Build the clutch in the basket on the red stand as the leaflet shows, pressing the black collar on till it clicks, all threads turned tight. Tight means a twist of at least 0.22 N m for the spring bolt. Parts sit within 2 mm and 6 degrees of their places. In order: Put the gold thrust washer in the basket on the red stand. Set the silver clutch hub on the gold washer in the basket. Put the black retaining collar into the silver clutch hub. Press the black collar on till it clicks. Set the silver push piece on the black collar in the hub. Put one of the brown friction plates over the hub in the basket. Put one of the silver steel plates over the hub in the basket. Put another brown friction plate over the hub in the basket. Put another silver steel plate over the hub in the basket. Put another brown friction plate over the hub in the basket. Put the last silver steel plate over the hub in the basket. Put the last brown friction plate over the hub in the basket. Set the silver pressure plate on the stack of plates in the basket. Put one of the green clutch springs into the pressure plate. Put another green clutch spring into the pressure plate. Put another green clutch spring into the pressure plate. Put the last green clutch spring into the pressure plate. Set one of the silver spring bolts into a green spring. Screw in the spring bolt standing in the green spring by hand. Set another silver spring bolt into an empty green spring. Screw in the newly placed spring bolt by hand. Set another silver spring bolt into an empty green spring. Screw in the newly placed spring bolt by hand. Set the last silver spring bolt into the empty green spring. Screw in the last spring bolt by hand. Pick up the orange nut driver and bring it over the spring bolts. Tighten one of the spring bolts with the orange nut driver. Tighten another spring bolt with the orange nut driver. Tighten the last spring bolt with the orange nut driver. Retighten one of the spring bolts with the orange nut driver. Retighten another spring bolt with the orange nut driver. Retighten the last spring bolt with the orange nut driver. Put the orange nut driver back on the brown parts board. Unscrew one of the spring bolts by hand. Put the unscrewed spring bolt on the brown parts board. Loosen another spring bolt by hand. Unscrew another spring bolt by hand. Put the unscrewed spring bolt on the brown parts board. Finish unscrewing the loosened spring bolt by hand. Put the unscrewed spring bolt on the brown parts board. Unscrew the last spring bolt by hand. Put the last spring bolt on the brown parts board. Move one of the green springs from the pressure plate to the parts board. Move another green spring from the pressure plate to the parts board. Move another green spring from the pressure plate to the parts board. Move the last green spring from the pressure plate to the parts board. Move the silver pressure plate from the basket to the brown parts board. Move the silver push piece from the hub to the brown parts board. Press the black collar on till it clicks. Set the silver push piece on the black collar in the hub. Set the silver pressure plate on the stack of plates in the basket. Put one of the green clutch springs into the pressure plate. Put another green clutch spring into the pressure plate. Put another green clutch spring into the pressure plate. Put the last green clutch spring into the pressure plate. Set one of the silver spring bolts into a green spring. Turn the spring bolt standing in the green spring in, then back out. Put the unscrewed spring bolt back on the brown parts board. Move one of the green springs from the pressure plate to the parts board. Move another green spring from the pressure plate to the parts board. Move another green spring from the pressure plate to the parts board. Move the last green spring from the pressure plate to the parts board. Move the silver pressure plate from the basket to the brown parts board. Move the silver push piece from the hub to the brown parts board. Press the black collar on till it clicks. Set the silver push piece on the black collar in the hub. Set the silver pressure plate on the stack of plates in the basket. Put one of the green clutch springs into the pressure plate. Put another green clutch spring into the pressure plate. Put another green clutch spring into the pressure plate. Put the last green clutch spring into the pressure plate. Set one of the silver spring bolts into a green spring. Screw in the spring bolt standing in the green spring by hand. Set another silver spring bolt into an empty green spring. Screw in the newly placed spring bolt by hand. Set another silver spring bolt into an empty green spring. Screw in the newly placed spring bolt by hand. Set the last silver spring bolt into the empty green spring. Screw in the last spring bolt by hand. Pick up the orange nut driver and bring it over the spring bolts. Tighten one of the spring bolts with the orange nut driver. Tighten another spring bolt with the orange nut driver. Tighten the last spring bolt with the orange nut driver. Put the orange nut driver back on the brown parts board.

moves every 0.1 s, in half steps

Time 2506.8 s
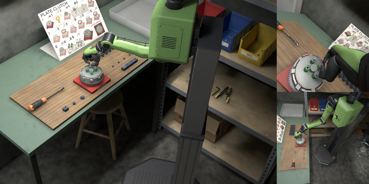C543 R450833664500600500412500548002t517535606i518560608m506543574r490540566e544789640

Ri501495500
Ri501495500
Rt501496500i501495500
Rt501497500i500499500
Rt500501499i500498498m500500499r500500499
